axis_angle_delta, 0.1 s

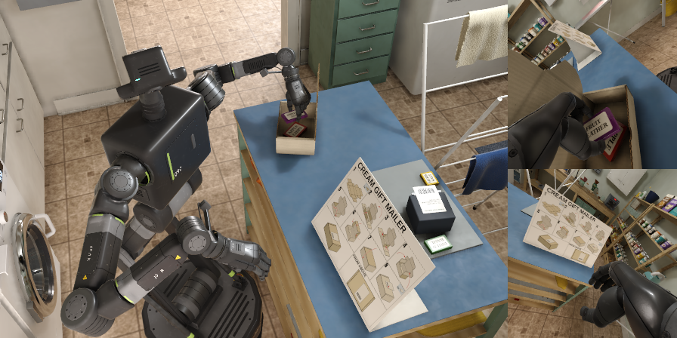R 395 -202 261, 6 9 -99, 86 49 10, 44, tips 15 18 124, 21 76 125, 4 76 126, -12 77 122, -27 79 109. L 169 552 108, 0 -1 -100, -80 59 -1, 30, tips 15 -13 124, 14 -72 125, 6 -45 62, -10 -43 56, -22 -42 51. Base. Camera 791 -813 1412, -35 59 -73, 88 48 -4

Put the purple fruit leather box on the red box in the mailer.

right position: 0.0 0.0 0.0; rotation: 0.03 1.00 -0.01 0.1; gripper: 4.4; thumb: 0.0 0.0 0.0; middle: 0.0 0.0 0.0; ring: 0.0 0.0 0.0; little: 0.0 0.0 0.0
left position: -0.1 0.4 -5.2; rotation: 0.85 -0.46 -0.24 0.7; gripper: 1.5; thumb: 0.1 -2.2 -0.4; index: 0.3 2.3 -0.6; middle: 0.0 0.0 0.0; ring: 0.0 0.1 0.0; little: 0.0 0.0 0.0
base: 0.0 0.0 0.0
